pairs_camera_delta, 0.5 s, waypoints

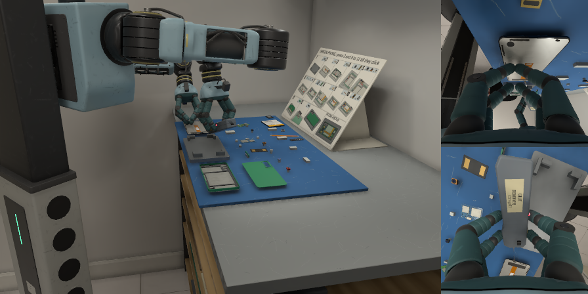R -7 -65 1168, 14 98 12, -86 18 -47, 31, tips 18 -24 131, 19 24 131, -19 27 131, -19 -24 130. L -111 -98 1355, 14 93 -33, 98 -9 18, 0, tips 18 8 130, 19 -6 129, -19 -8 130, -19 9 131. Base. Camera 401, -1 -94 -33

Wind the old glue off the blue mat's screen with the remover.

R: position x=-2 y=+1 z=+0 rotation rx=-0.4 ry=+0.0 rz=-0.1 grip=-15 thumb thumb_x=+0 thumb_y=+19 thumb_z=-7 index index_x=+1 index_y=-33 index_z=-17 middle middle_x=+1 middle_y=-30 middle_z=-12 ring ring_x=+1 ring_y=+31 ring_z=-14 | L: position x=+0 y=+4 z=+1 rotation rx=-0.1 ry=-0.1 rz=+0.2 grip=+2 thumb thumb_x=+1 thumb_y=+2 thumb_z=+1 index index_x=+0 index_y=-2 index_z=+1 middle middle_x=+0 middle_y=+1 middle_z=+1 ring ring_x=+0 ring_y=+0 ring_z=+0 | base forward=+0 left=+0 turn_left=+0.0
